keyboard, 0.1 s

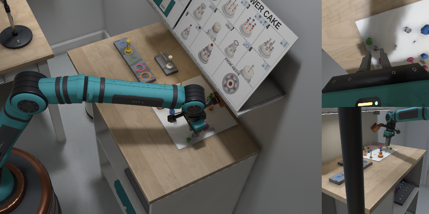R 190 1372 938, 13 99 6, -45 0 89, 25. Camera 1415, 3 79 61, 100 -4 0

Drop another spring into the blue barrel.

> f4
